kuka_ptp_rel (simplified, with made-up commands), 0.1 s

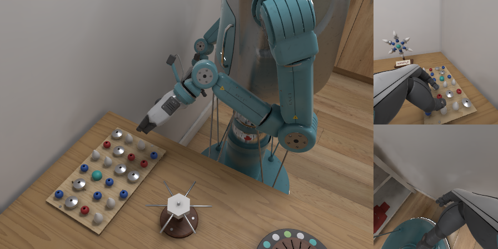R joints -19 26 -15 72 82 -28 3, 195 -227 562, -16 77 -61, 78 -28 -56, 96, tips 15 -12 123, 21 106 124, 4 106 125. L joints -13 14 -22 142 -29 -80 93, 385 202 890, 52 -33 -79, -53 -85 0, 16, tips 15 -25 124, 15 -68 126, 6 -44 74. Torso joints 317. Base. Camera 334 858 1598, -7 -67 -74, -99 10 0

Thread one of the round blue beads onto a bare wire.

L: PTP_REL {A1 0.26, A2 0.99, A3 2.61, A4 0.09, A5 2.57, A6 0.06, A7 -0.42}
L: GRIP(16.6)
